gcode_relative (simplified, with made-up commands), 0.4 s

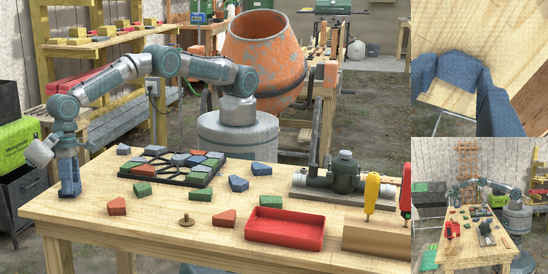R 646 -488 29, 15 1 -99, 99 6 15, 60. Base. Camera 1851 46 625, -94 -9 -33, -10 100 -1

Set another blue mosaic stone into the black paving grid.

G91 G1 X-11.3 Y28.4 Z39.9 A0.2 B0.0 C-1.7 S50.2
